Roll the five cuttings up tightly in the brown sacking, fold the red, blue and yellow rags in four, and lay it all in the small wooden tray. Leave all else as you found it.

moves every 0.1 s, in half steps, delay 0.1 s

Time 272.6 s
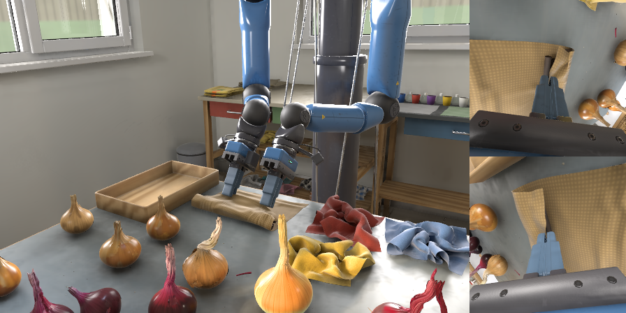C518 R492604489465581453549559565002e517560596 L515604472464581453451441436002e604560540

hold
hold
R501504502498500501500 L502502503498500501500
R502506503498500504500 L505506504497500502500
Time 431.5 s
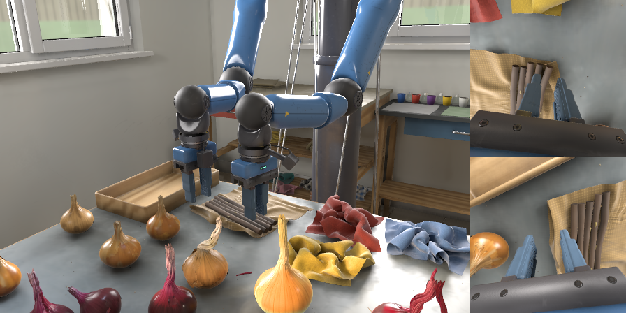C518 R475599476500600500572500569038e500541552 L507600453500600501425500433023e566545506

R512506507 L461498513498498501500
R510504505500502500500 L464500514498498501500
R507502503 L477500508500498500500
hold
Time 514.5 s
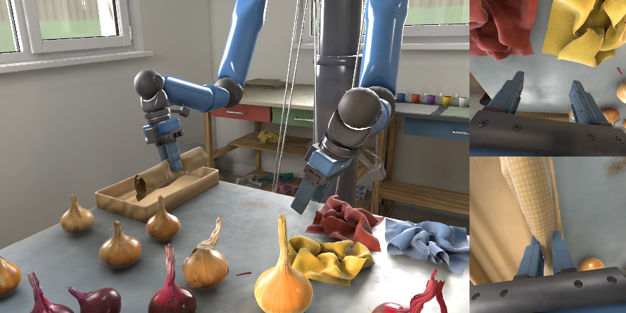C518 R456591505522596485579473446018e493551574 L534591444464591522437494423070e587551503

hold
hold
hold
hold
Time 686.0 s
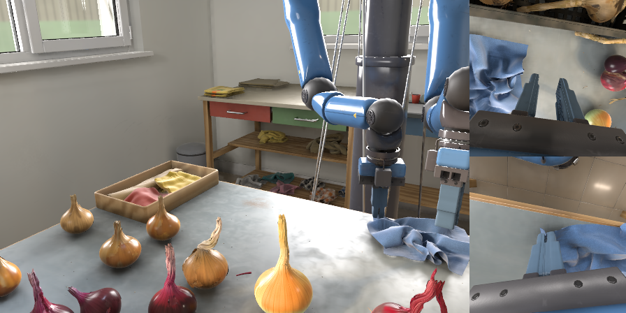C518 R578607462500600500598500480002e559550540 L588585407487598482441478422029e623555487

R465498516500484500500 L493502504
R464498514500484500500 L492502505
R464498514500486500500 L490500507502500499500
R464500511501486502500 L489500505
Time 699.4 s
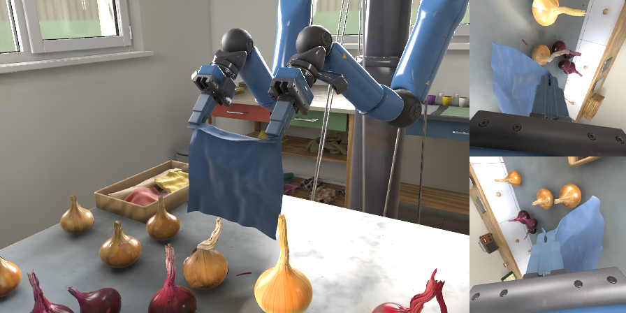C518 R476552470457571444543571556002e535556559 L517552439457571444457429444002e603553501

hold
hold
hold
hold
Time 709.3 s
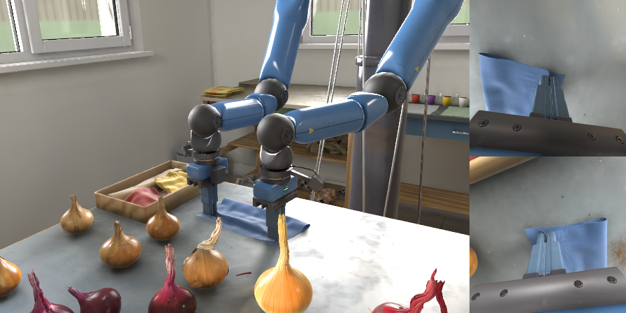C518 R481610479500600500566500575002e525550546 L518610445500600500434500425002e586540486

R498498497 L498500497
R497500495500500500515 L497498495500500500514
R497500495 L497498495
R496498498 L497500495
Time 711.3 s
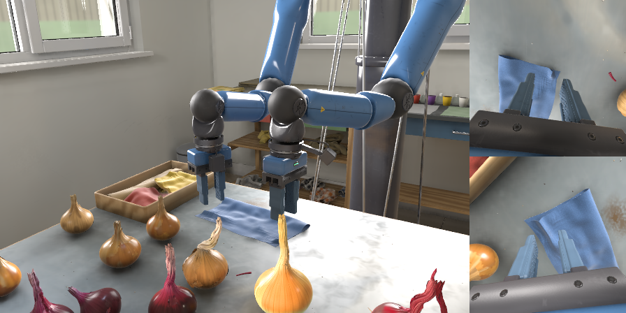C518 R483601477500600500587500549033e525549544 L523596443497600496436495423040e591544488

R506498498500518500500 L513486499495500503500
R506498498500518500500 L512490500495500503500
L507494500
hold
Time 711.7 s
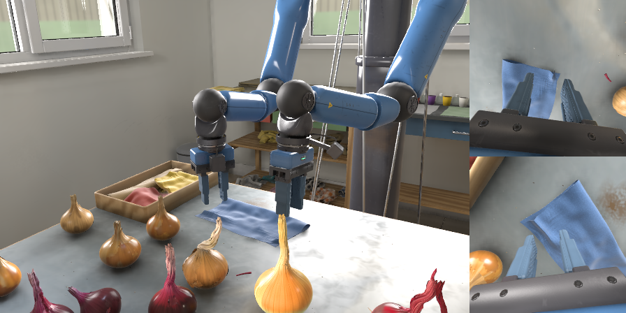C518 R484601476500600500593500537036e526549544 L526594443495600493437491423043e595547490

R500500500
hold
R502500499500502500503 L501498502500500500504
R504498500500510500500 L508494502498500501500
R508498497500516500500 L516490499498498504507
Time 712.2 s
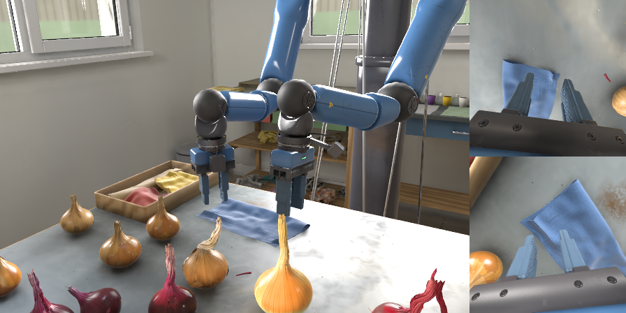C518 R484601476500600500593500536036e526549544 L526593443495600493437491423043e595547490

R511498498500518500500 L518488498496498505500
R511498498500520500500 L519488500495500503508
R509498496500520500500 L521490499495500503500
R509498496500520500504 L521488499495500503503
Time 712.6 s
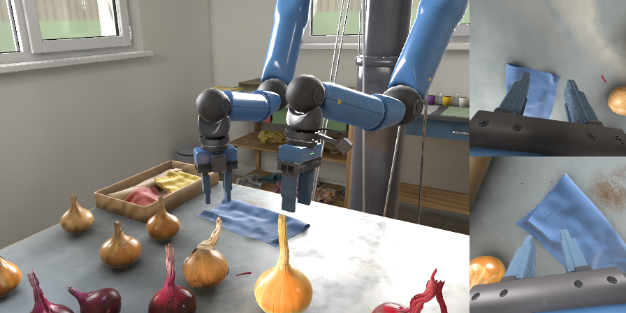C518 R486601476500600500597500523039e527549544 L529591443492599490437487423053e599550492

R509498496500520500500 L522488498497498502500
R511500498500520500500 L522488498497498502504
R512500497499520498500 L523490499495500503500
R511498495499518498503 L523490499495500503503
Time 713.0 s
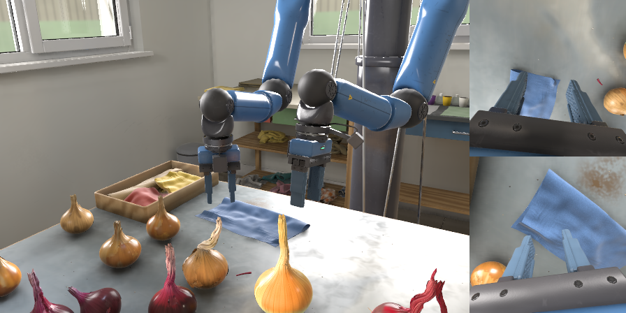C518 R488601475499600500600501507043e528550544 L534589442490599487438483423060e603552494

R511498495500518500500 L525490498497500502500
R514498496500520500500 L525490498498500504503
R514500496502520499500 L528490499496498505500
R513500494500520500504 L528490499495498503504
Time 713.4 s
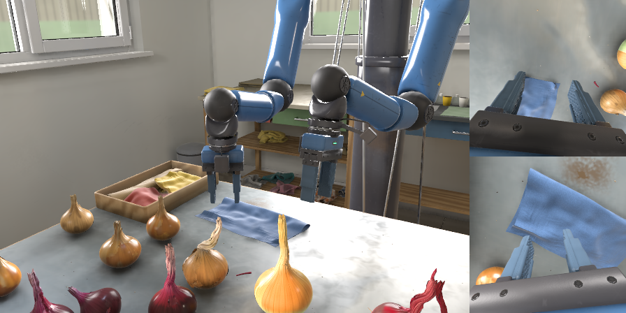C518 R491600474500600500600500492046e529550544 L540586442487598484439479424066e608554497

R513498494500520500500 L528492499495500503500
R514498496500520500500 L529490498495500503503
R514500496500518500500 L531490497497498502500
R516500495500518500503 L531490497497498502503
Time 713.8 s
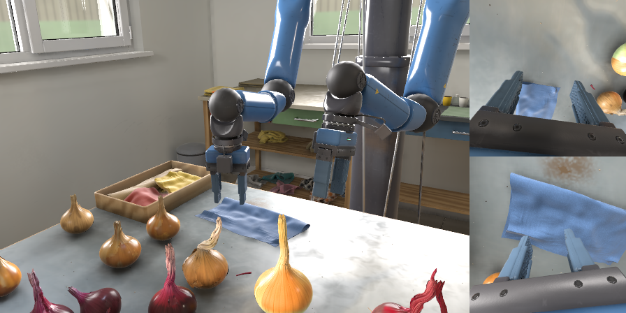C518 R494600472500600500597500477050e530550544 L546584441484597480440474424073e614556500

R516500495500520500500 L529492498495500503500
R516498495500520500500 L532492498495500503504
R515498493500520500500 L534492497495500503500
R515500493500520500503 L534492497495500503503
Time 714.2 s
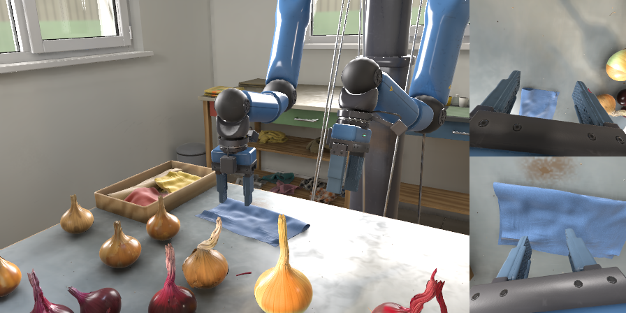C518 R498600471500600500593500463053e531550543 L553582441482596477441470425080e619558503

R517500494500518500500 L534492497497498502500
R517500494500518500500 L535492499498498504503
R517498494500520500500 L537492498496500505500
R517498494500520500504 L537492498495500503504
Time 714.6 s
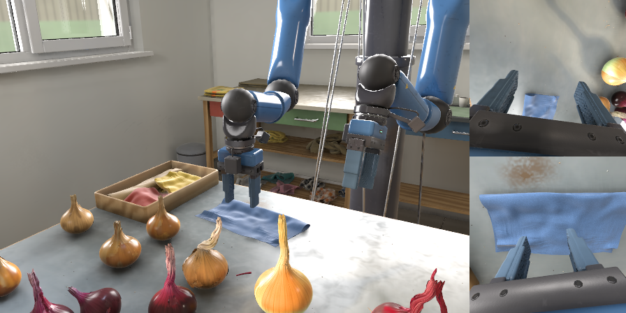C518 R501600470500600500586500449056e532550543 L561581440480594474443467425086e624559506

R517500494500520500500 L537492498495498503500
R516500495500518500500 L534494497
R509498496499510498500 L522498498498500501500
hold
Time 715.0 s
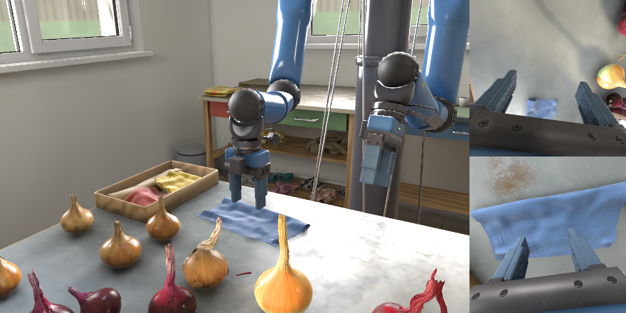C518 R505600468500600500577501437060e533550542 L569579440477593471444463426090e630560511

R500500500500500500500
hold
R500502500
R500512500
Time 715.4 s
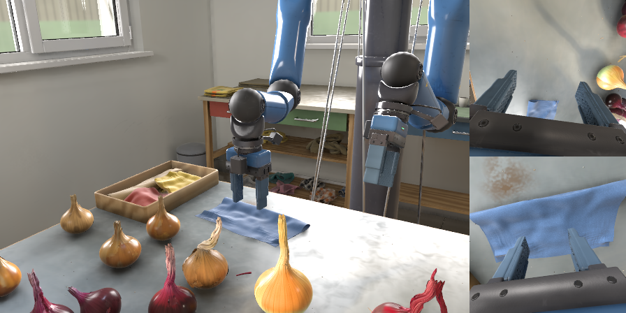C518 R505600468500600500577500436060e534550542 L570579440477593470444462426090e630560511

R501522502500502500500
R501526502
R503526501
R503526501 L500498500
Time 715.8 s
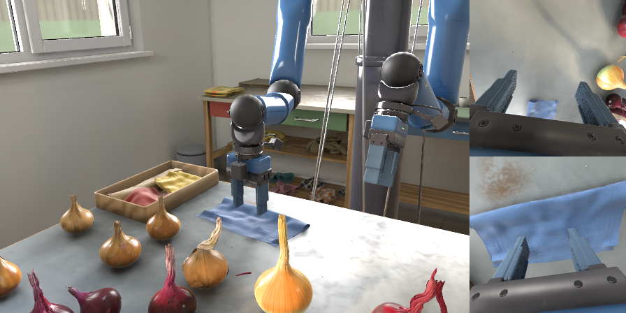C518 R505604468500600500576500435060e534550543 L570579440477593470444462426090e630560511

R500524500
R500518500
R500512500
R500508500
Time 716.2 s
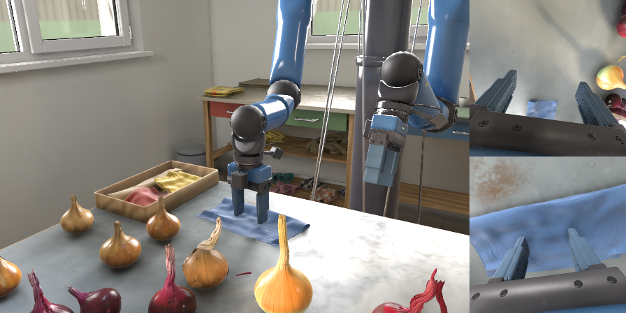C518 R506610468500600500576500435060e534550543 L570579439477593470444462426090e630560511

R500508500
R500508500
R500508500
hold
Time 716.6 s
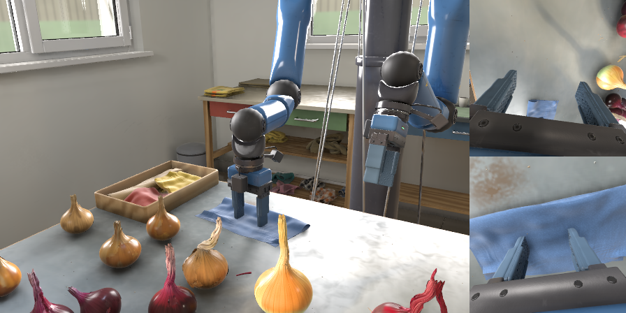C518 R506611468500600500576500435060e534550543 L570579440477593470444462426090e630560511

R500510500500500500497
hold
hold
hold
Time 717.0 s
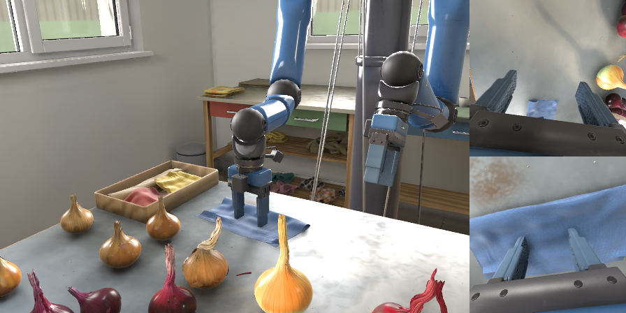C518 R506611468499600500576500435058e534550543 L570579440477593470444462426090e630560511

R501510502502500499497
hold
hold
hold
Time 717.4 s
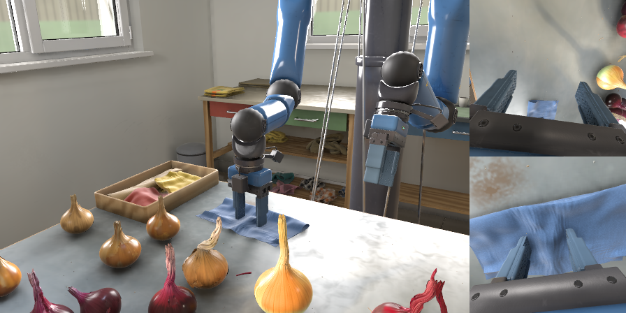C518 R506611468500600500576500435055e534550542 L570579440477593470444462426090e630560511

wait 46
R499510503500500500496
hold
hold
hold
hold
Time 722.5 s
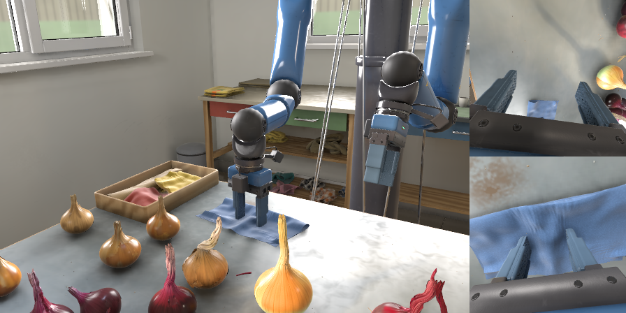C518 R506611468499600500576500435051e534550542 L570579440477593470444462426090e630560511

hold
R501510502500500500496
hold
R499510503501500497496
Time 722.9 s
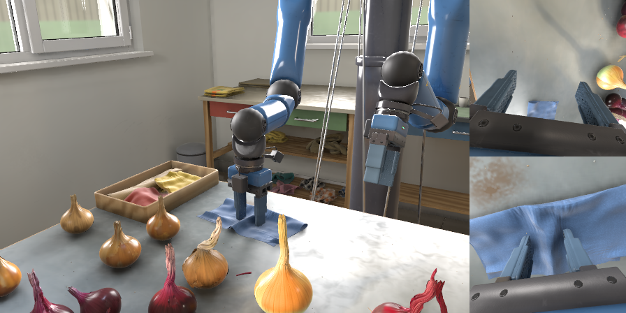C518 R506611468499600500576500435047e534550543 L570579440477593470444462426090e630560511

hold
R501510502500500500496
hold
R501510502500500500496
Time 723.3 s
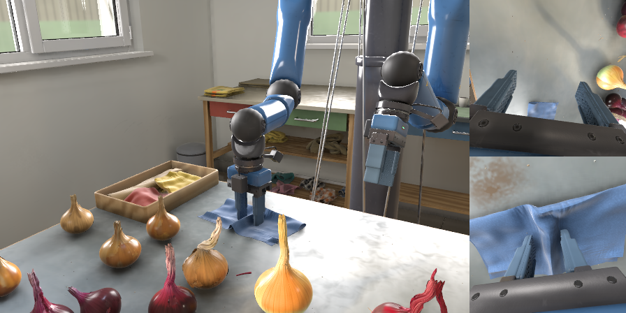C518 R505611468500600500576500435039e534550542 L570579440477593470444462426090e630560511

hold
R501510502501500497496
hold
R499510503500500500496
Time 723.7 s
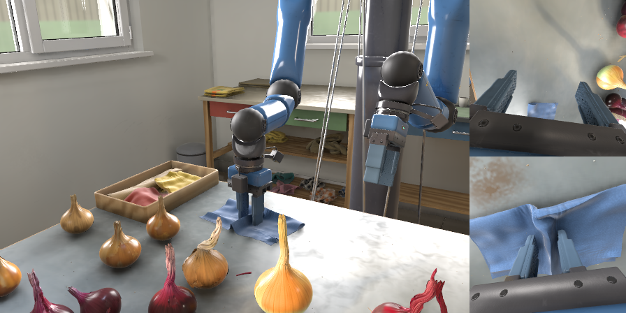C518 R505611468500600500576500435032e534550542 L570579440477593470444462426090e630560511

hold
R501510502502500499495
hold
R501508502500500500494
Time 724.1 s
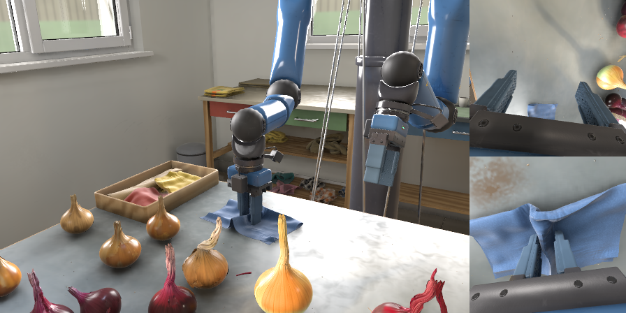C518 R505611468500600500576500435024e534550542 L570579440477593470444462426090e630560511

hold
R501508502500500500495
hold
R499508503502500499495
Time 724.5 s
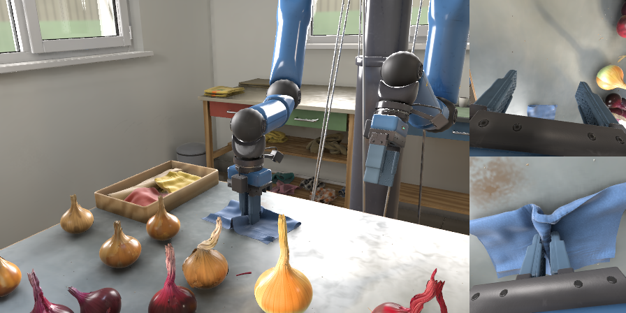C518 R505611468499600500576500435013e534550542 L570579440477593470444462426090e630560511

hold
R499508503
R499508503500500500497
R499506503
R499506503500500500497
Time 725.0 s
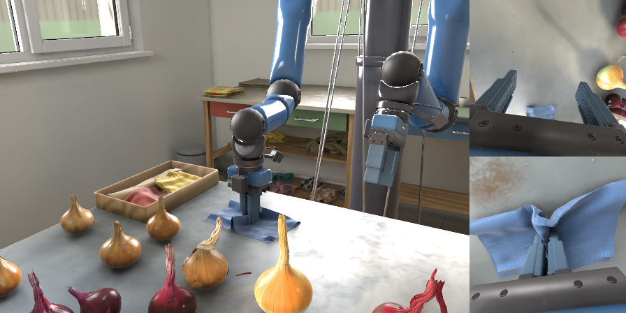C518 R505611467500600500576500435009e534550542 L570579440477593470444462426090e630560511

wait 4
R499504503
hold
hold
R499506503502500499497
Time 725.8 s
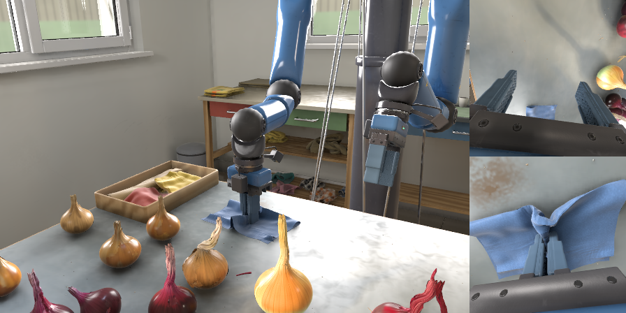C518 R505611467500600500576500435008e534550542 L570579440477593470444462426090e630560511

hold
hold
R499498503500500500504
R499492503
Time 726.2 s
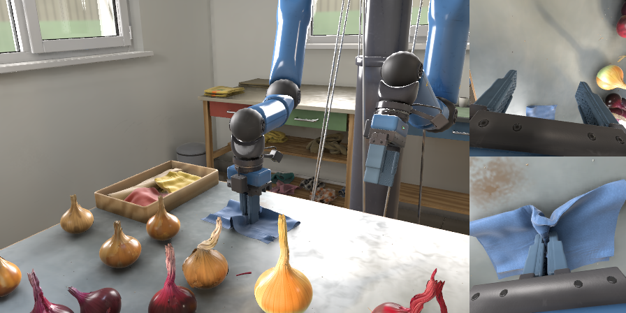C518 R505611467500600500576500435008e533550542 L570579440477593470444462426090e630560511

R498486501501500502504
R499480498
R502478499500500500500
R500476500
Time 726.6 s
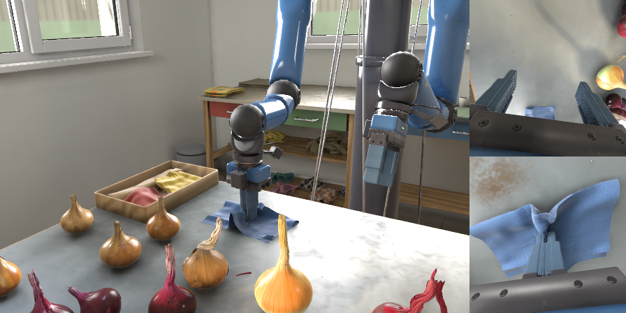C518 R505608468500600500576500435003e534550542 L570579440477593470444462426090e630560511

R498474501498500501500
R499470498497500502500
R499468498497500502500
R497464499497500502500
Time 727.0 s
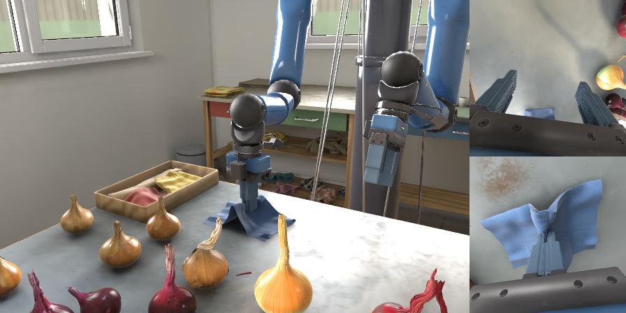C518 R505602467499600499576500435003e534550543 L570579439477593470444462426090e630560511

R497464499497500502500
R497466499497500502500
R496468500496494505500
R496468500493490507500
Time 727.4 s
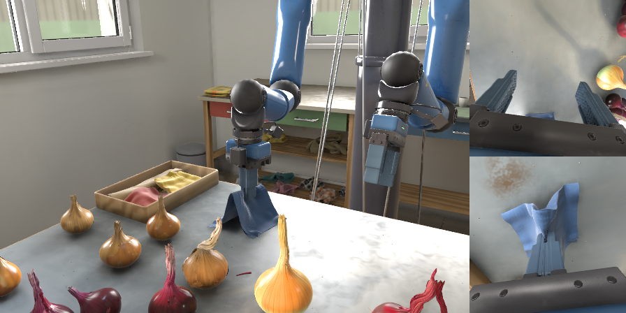C518 R505594467497600496576499435003e534551543 L570579440477593470444462426090e630560511

R497468502493490507500
R495470503494488509500
R495472503494488509500
R494474502493488507500
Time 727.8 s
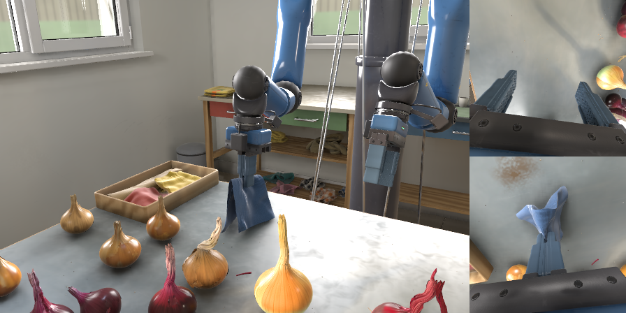C518 R503587468492599490581501442003e535552545 L570579440477593470444462426090e630560511

R492474503493488507500
R491476504495488508500
R490480507497482509500
R487480509498476511500
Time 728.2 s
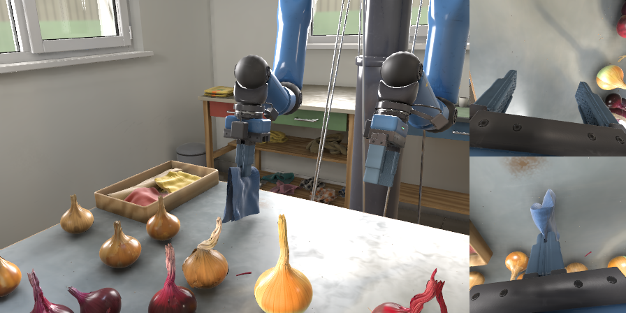C518 R502582468488598484586503449003e535553547 L570579440477593470444462426090e630560511

R480480510499472510500
R477480512500472512500
R472480516500474512500
R470482517500476512500
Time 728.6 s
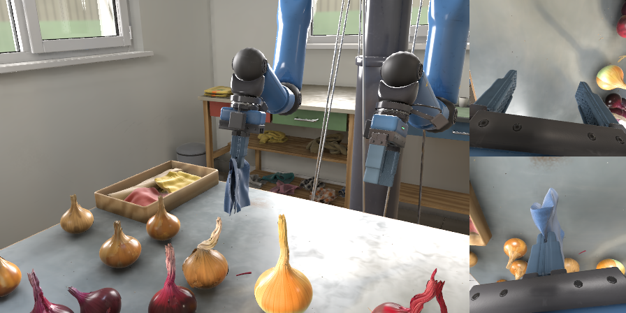C518 R498577470483597480594510468003e535553549 L570579440477593470444462426090e630560511

R482490509500484507500
R495496503
hold
hold
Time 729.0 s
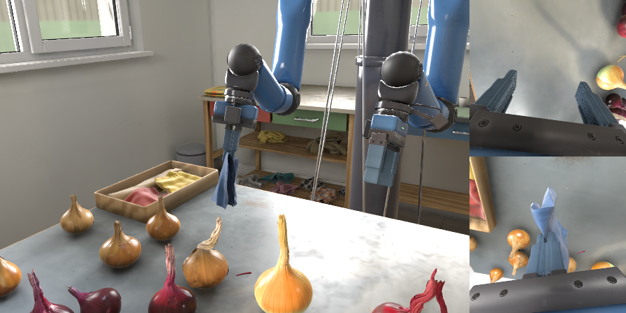C518 R494575473480596478597515479003e535554551 L570579440477593470444462426090e630560511

R500500500
R497498502500496500500
R482492509499486506500
R469486518499478510500
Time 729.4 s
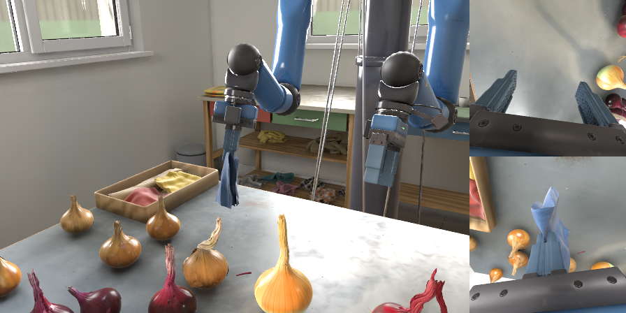C518 R493575473481596478597515480003e535554551 L570579439477593470444462426090e630560511

R462484522500474512500
R460486523499472513500
R460488523499472513500
R462490522500472512500
